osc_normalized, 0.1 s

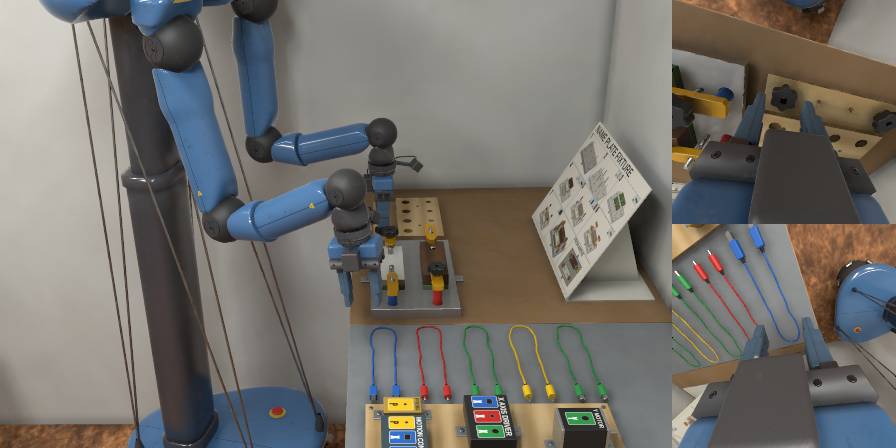R 476 -330 139, 13 -4 -99, -99 -2 -13, 47. L 391 190 57, 0 0 -100, -30 95 0, 47. Base. Camera 830 -1653 964, -26 86 -44, 96 28 -3

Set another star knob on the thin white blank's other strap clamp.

[0.000, 0.000, 0.000, 0.000, 0.000, 0.000, 0.01, 0.001, 0.000, -0.049, 0.000, 0.000, 0.000, -0.01, 0.000, 0.000, 0.000]
